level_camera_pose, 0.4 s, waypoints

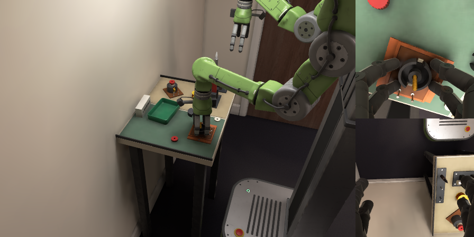R 267 557 1190, 0 100 0, -34 0 -94, 126, tips 18 -74 147, 18 74 147, -18 74 147, -18 -74 147. L 84 737 828, 0 100 0, -2 0 100, 42, tips 19 29 146, 18 -29 146, -18 -29 146, -18 29 146. Base. Camera 761, 0 64 77, 100 0 0
R567639547500600500466500406126t500500500i500500500m500500500r500500500 L521684457500600500498500600042t500500500i500500500m500500500r500500500 B500500500

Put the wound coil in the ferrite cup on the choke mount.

L521680457500600500498500600030t499497500i500505499m500505499r500495499
